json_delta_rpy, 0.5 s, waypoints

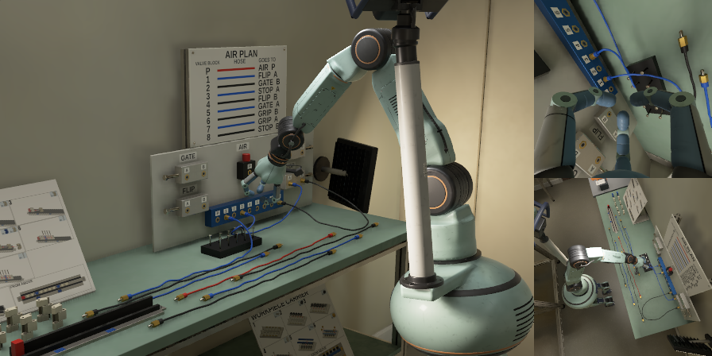R 562 4 153, 56 -8 -82, -42 83 -37, 23, tips 0 -19 132, 17 9 133, -17 10 133. Base. Camera -790 1548 659, 63 -74 -21, -76 -65 1

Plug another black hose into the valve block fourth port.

{"arm": {"position": {"x": -61.8, "y": 17.8, "z": -78.6}, "rotation": {"roll": -18.7, "pitch": 14.9, "yaw": -26.8}, "thumb": {"thumb_x": 0.0, "thumb_y": 0.1, "thumb_z": 0.0}, "index": {"index_x": 0.5, "index_y": 0.5, "index_z": -0.1}, "middle": {"middle_x": 0.1, "middle_y": 0.0, "middle_z": 0.1}}}
